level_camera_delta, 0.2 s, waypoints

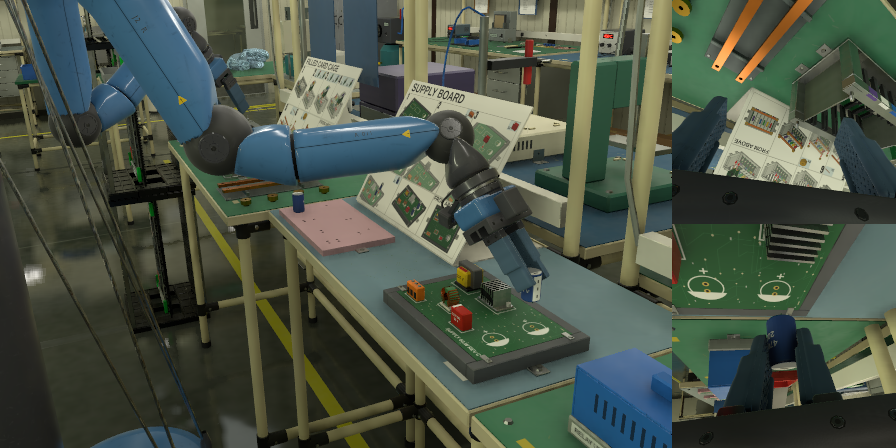R 245 375 788, 43 77 -47, 73 1 68, 24. L -269 254 1551, 33 86 38, -76 1 65, 94. Camera 468, -1 34 94, 100 4 0

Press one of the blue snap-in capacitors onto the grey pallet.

R505522490500502500477 L500500500
